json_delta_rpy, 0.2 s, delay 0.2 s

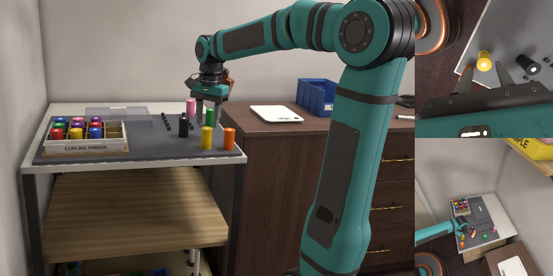R 579 20 102, 0 0 -100, 86 51 0, 50. Camera -419 592 481, 81 -47 -35, -48 -88 6

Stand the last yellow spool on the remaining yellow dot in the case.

{"arm": {"position": {"x": -0.3, "y": 0.4, "z": -12.3}}}
